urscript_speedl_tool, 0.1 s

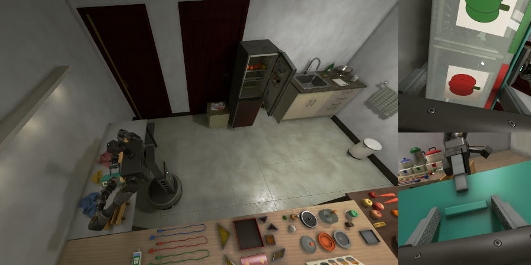R -1036 1576 614, 26 13 -96, -96 0 -26, 85. L -1017 1597 538, -21 61 76, -16 -79 59, 100. Base. Camera 1702, -2 79 61, 100 3 0

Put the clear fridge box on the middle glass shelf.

speedl(in_tool([0.029, -0.001, -0.004, 0.00, 0.00, 0.00]), a=5) # right
rq_move(58) # right
speedl(in_tool([0.000, 0.024, -0.018, 0.00, 0.00, 0.00]), a=5) # left
rq_move(39) # left
set_base([0.000, 0.000, 0.00])
